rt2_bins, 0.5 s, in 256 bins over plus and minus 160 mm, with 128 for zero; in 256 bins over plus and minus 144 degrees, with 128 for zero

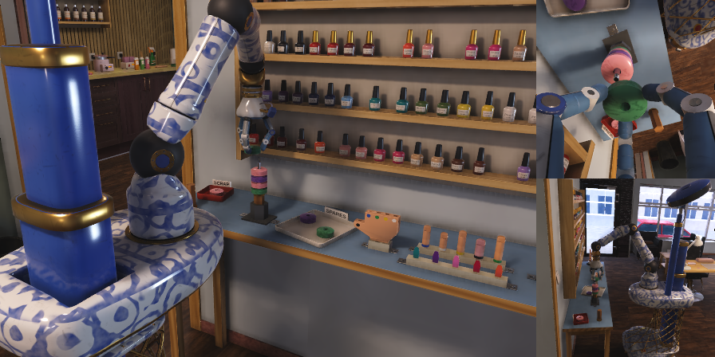R 498 64 230, -1 0 -100, -68 73 0, 43, tips 0 -30 146, 25 14 146, -26 14 146. Base. Camera -602 -709 563, 80 52 -31, 55 -84 0

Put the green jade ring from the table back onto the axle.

0 132 117 119 128 128 128 205 128 128 128 128 128 128 128 128 128 128 128 128
